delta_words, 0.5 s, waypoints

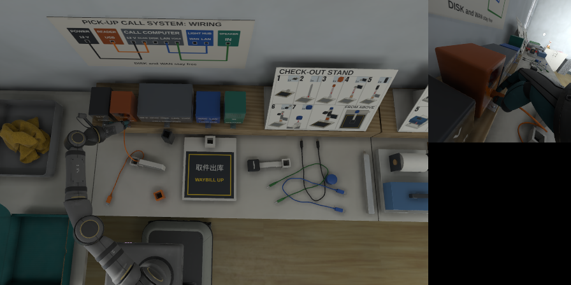R -367 1175 352, 8 84 54, 99 -11 2, 1, tips 9 33 101, 12 56 105, 5 38 52. Base. Camera 1314, 0 98 22, 100 0 0

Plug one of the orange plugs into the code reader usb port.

R right 4 near 3 ccw 1 close 1t508530482i509460476m500500501 B500500500
